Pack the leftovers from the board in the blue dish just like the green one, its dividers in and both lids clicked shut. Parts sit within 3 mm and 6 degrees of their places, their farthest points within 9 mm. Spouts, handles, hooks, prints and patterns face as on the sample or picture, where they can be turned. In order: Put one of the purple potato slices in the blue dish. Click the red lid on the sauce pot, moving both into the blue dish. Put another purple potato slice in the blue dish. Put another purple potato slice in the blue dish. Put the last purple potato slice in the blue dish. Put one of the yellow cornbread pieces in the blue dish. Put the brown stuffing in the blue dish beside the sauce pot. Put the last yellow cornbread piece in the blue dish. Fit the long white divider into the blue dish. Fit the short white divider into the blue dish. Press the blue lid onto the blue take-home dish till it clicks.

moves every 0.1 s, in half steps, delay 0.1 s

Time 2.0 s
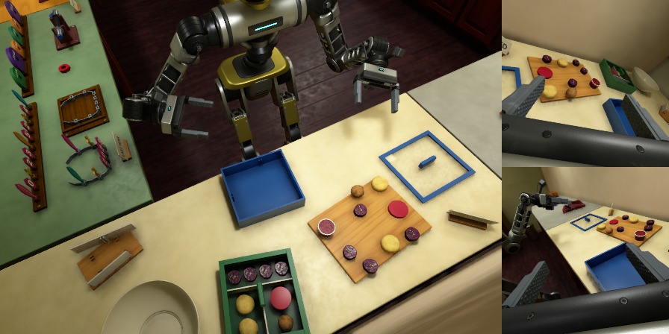C558 R454673398597524496496498400110e393707455 L577682409487524404405469505110e570720511

hold
R500494500 L500496500
R500482500e500482500 L500484500e500482500
R500472500e500470502 L500472500e498470502
R500474500e502470504 L500472500e498470502
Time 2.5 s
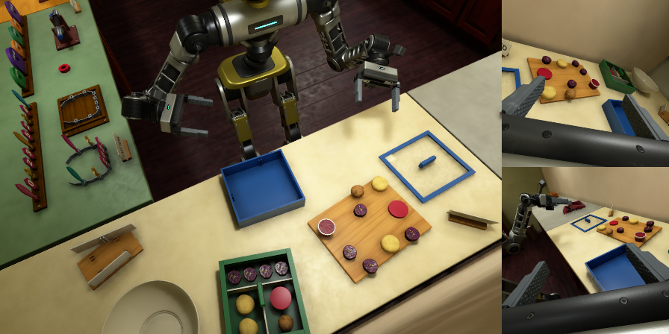C558 R454670398597524496496498400110e393704455 L577679409487524404405469505110e570716511

R500488500e502486502 L500488500e498484502
hold
L500500500
hold
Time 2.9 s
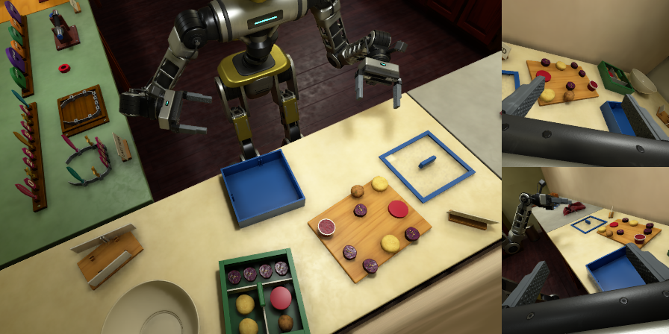C558 R454668398597524496496498400110e393702456 L577677409487524404405469505110e570714512

hold
hold
B500500494
B500500483
B500500468
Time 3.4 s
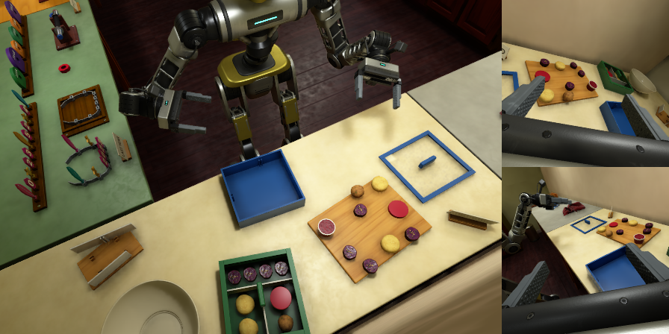C558 R452668399597524493494498400110e392702457 L575677407484524404405469507110e570714510

R498500500 L498500498 B500500454
B500500443
R498500500 B500500435
L498500500 B500500429
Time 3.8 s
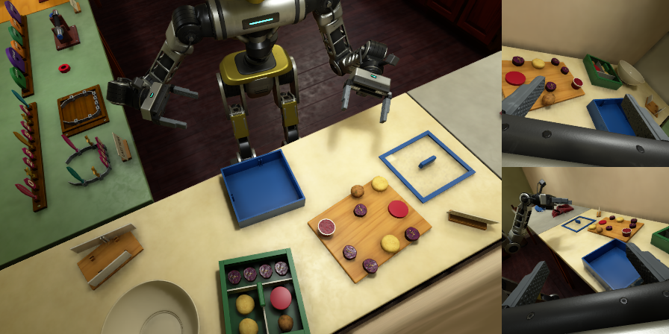C558 R436668406595524478478498403110e387702473 L559677394469524408408469523110e571714496

B500500426
B500500427
B500500431
B500500438
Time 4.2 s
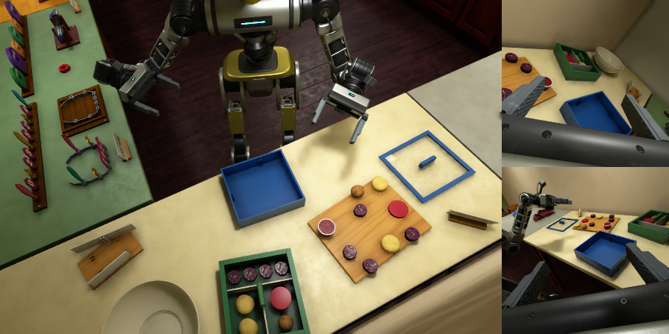C558 R418668419588523458457498410110e384702496 L535677381450524417415469542110e568714478

B500500448
L502500500 B500500460
B500500473
R502500500 L502500500 B500500487
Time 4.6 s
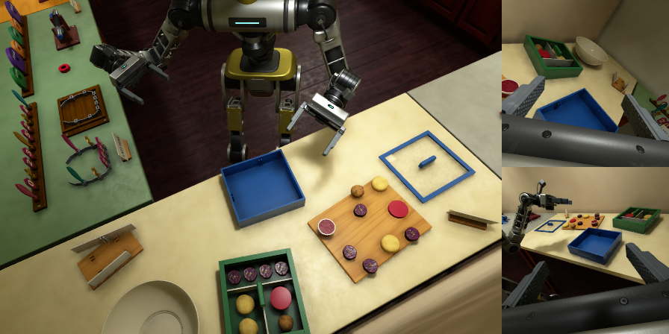C558 R408668429582523447446498416110e384702509 L520677375440524424421469553110e565714467

R502500498 L504500502 B506500502
R502500498 B520500515
B536501525
B548501532
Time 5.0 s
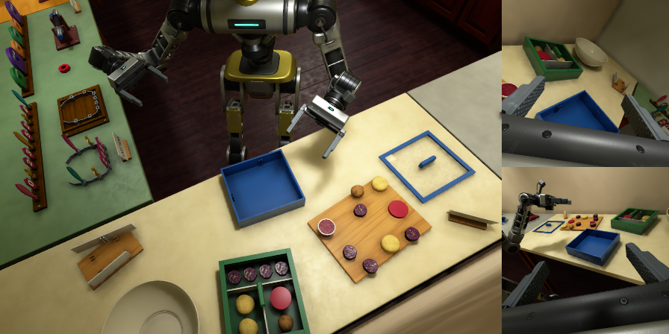C558 R410668419583523450449498414110e383702498 L523677370442524422419469550110e565714463

B555502537
B556502538
R502500498 B551502535
B541501528
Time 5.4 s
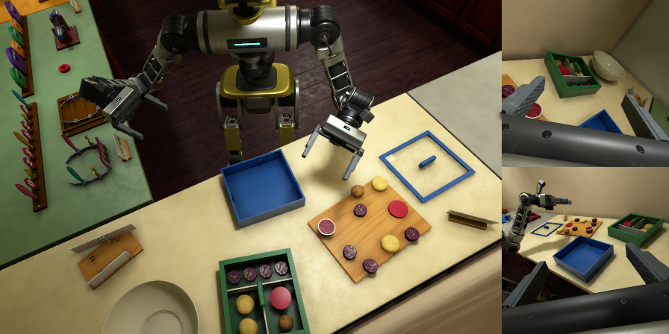C558 R417668386588524459459498409110e381702463 L535677350451524416414469541110e566714448

B527501519
R498498506
R498498506
L498496504
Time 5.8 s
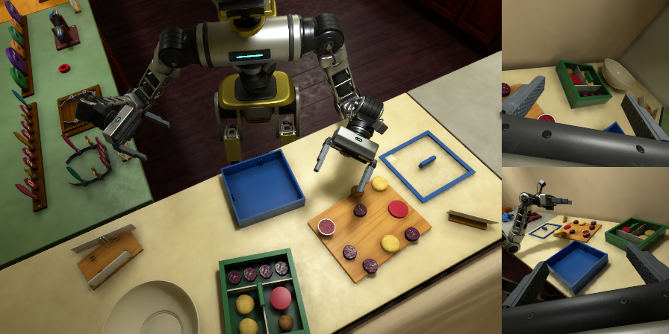C558 R420668378590524463462498408110e382702452 L539677345454524414413469538110e567714444

hold
hold
hold
hold
R499516492507504512460 L522500494512498493500
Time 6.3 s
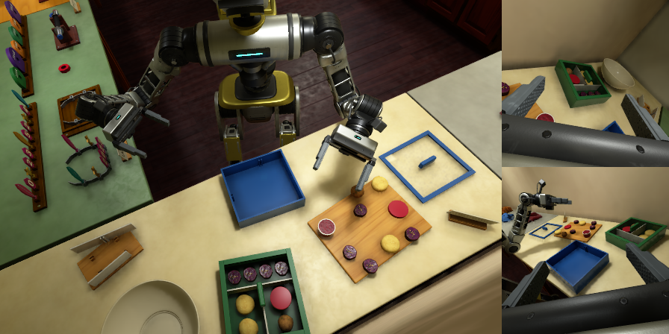C558 R419668378590524462462498408110e382702453 L538677346454524414413469538110e567714444

R501532482514508521460 L543500491523494488500
R502538478516508527460 L557498490527492484500
R500540478518508529465 L559498490529492484500
R498540478518510529500 L561498489531492484500
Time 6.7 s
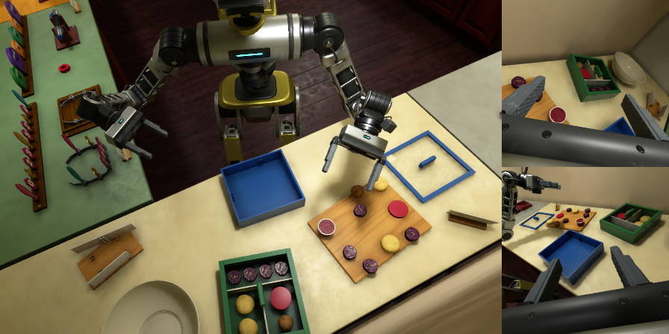C558 R420675375583541461457501410049e376696452 L548677344461541418409471529110e578707435

R498540478518510529500 L561498489531492484500
R501540480518510529500 L561498489531492482500
R499538480518510531500 L562498491531494482500
R498538478516508529500 L564496491531494484500
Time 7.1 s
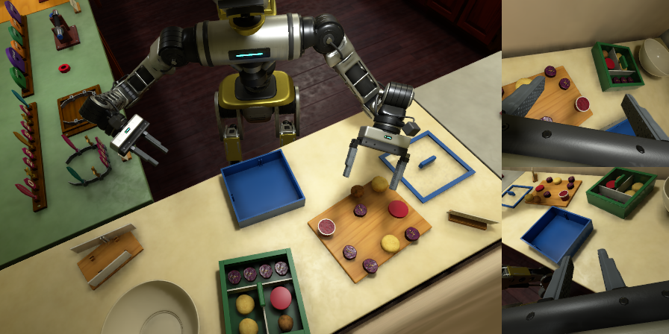C558 R420684369566565463450503414036e368687448 L563676341473566430404479517110e590695425

R499538480516508529500 L562496491531492484500
R499538480518510529500 L562496491531492482500e549422478
R499538480518510529500 L562496493531492482500e553412488
R497538480518510529500 L564494495531492484500e543414487
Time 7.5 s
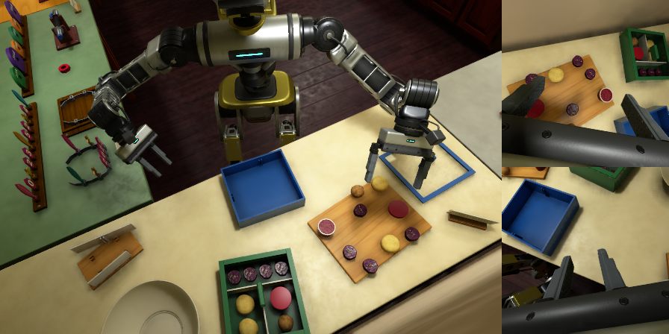C558 R419692365551580469444503417036e361675441 L574676340485581444401487509110e600679420

R495536482516510529500 L560494494529492484500e527424482
R495534484516508527500 L556494494527494484500e514438479
R497530486514506523500 L548496494523494486500e504456478
R499518490509504513500 L528498498514496493500e501476486
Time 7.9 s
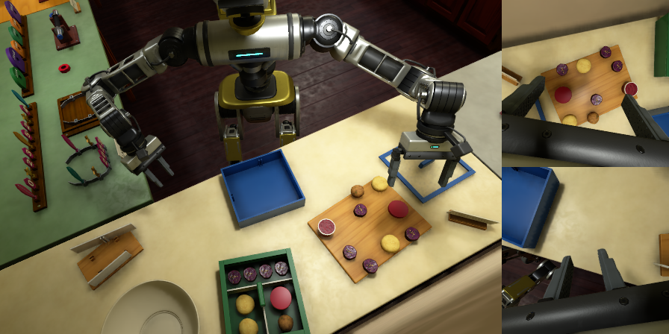C558 R418699362531592476439500421036e362672429 L587675339497593462400498502110e604665415

L510498499
hold
R502500502500500500500
hold
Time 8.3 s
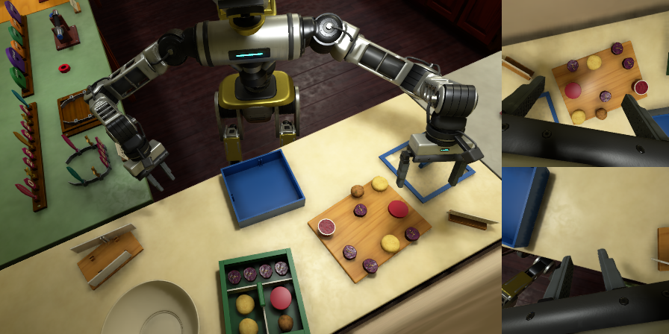C558 R418701361527594478437500422036e363673427 L589674339500594466400500500110e604664415

hold
L487520483500498500460e500496498
L471542464500496500460e491502485
L460560449500496500463
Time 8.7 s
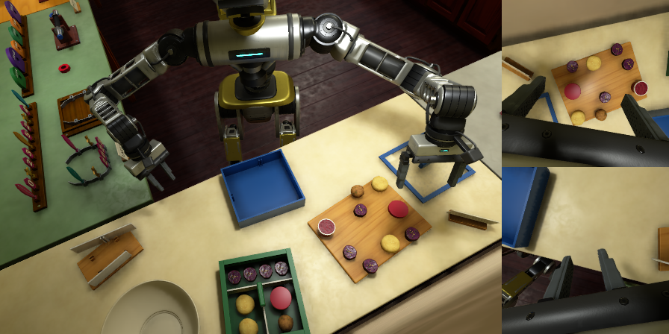C558 R418701361527594479437500422036e363673427 L587679335500594466400500499070e603664413

L453570439500494500500
L451574435500494498500
L451574435500494498500
L451574435498494500500
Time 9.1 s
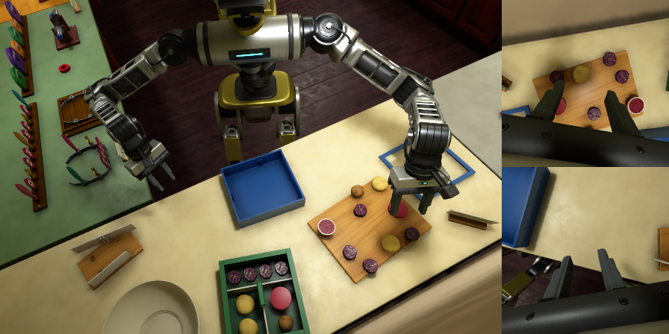C558 R418701361527594479437500422036e363673427 L578692323502594466400500495058e594670404

L451574437498492500500
L453574439498492500500
L458572443498494500500
L469564458500496500500
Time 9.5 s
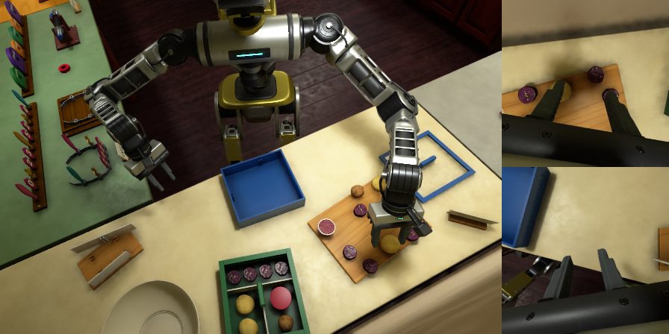C558 R418701361527594479437500422036e363673427 L568708310504594466401500490058e582675395

L482550475500496500500
L493528488
hold
hold
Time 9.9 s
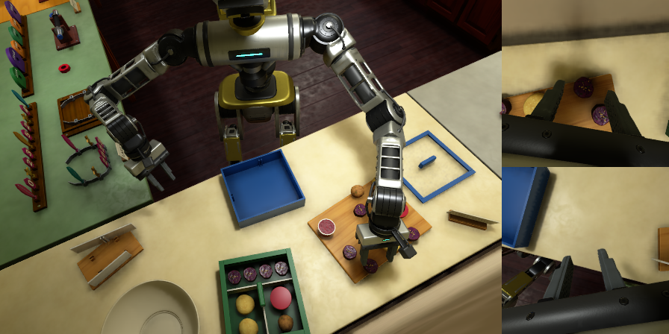C558 R418701361527594479437500422036e363673427 L564717305504594466401500488058e578676393

hold
hold
L498526500
L498550502
L500562502
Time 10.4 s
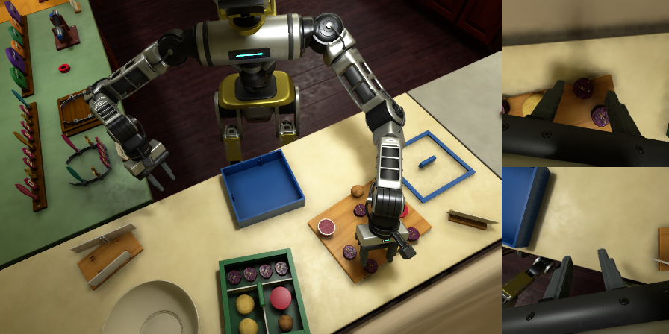C558 R418701361527594479437500422036e363673427 L564721305504594466401500488058e578678394

L502554500
L500540500
L498524500
L500512500
